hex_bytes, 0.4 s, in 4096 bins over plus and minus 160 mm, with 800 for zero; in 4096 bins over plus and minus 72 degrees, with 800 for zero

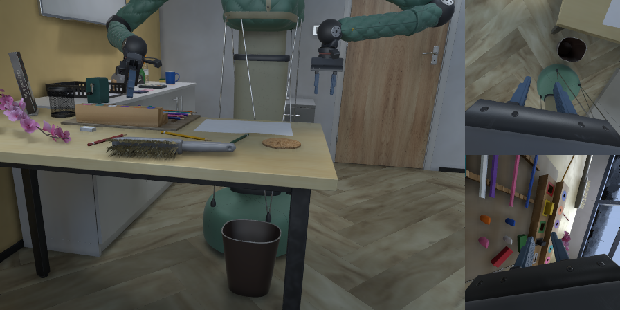R -337 117 1175, 10 66 -74, 32 -73 -61, 33. L 344 117 1316, 0 100 0, -98 0 18, 46. Base. Camera 958, 1 27 96, 100 -2 0

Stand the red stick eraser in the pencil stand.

6D56467388698D0BE6B2880080080080080080095D800800800
